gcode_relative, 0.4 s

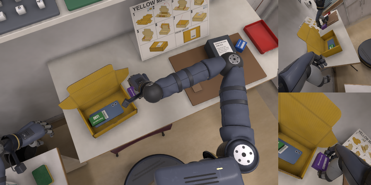R 495 -88 1005, -1 0 -100, 100 -2 -1, 48, tips 15 15 124, 21 78 125, 4 78 125, -13 71 122, -27 86 110. L 486 339 1028, 0 -1 -100, -31 95 -1, 31, tips 15 -24 124, 21 -70 126, 4 -69 125, -13 -70 122, -28 -72 109. Base. Camera 173 81 1945, 31 -18 -94, -49 -87 0

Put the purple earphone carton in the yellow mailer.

T1 G91 G1 X7.6 Y99.6 Z-5.5 A-0.1 B0.1 C2.7 S33.6
T2 G91 G1 X0.0 Y0.0 Z0.0 A0.0 B0.0 C0.0 S31.0
